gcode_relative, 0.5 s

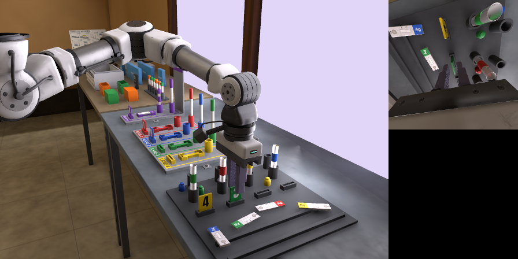R 614 -290 861, 0 0 -100, 23 97 0, 20. Base. Camera 147 -703 1239, 60 72 -36, 77 -64 -1

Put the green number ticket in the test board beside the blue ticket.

G91 G1 X0.1 Y0.2 Z-7.4 A0.0 B0.0 C0.0 S0.0
